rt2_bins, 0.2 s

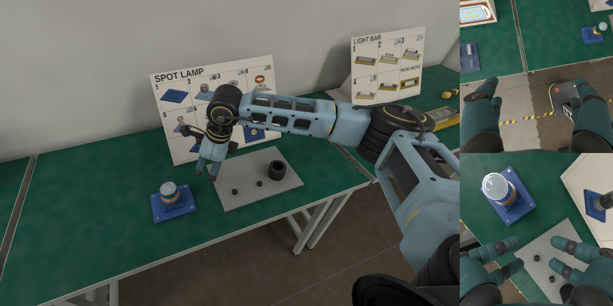R 514 -133 110, 16 17 -97, 81 -58 3, 35, tips 19 -26 110, 19 26 110, -19 26 110, -19 -26 110. L 301 392 322, 40 -12 -91, -23 -97 3, 112, tips 19 66 131, 19 -66 131, -19 -66 131, -19 66 131. Base. Head -23 46. Camera 126 -31 581, 64 -27 -72, -39 -92 0

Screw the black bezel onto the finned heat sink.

0 124 92 128 121 132 142 174 128 128 128 128 128 128 128 128 128 128 128 128 128 128 128 128 128 128 0 128 128 128 128 128 128 128 128 128 128 128 128 128 128 128 128 128
